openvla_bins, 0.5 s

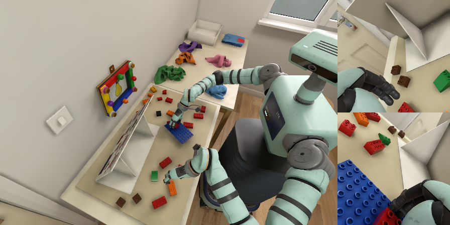R 43 77 990, -5 66 75, -73 49 -48, 26, tips 14 20 104, 18 59 105, 3 59 105. L 25 280 696, -7 65 76, 97 -14 20, 41, tips 13 -12 105, 18 -66 106, 4 -67 105. Base. Camera 868, 6 -65 -76

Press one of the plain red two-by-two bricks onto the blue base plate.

119 156 120 126 174 182 35 128 128 128 128 128 128 128 128 128 128 128 128 128 128 128 130 128 128 128 128 128 128 128 128 128 128 128 128
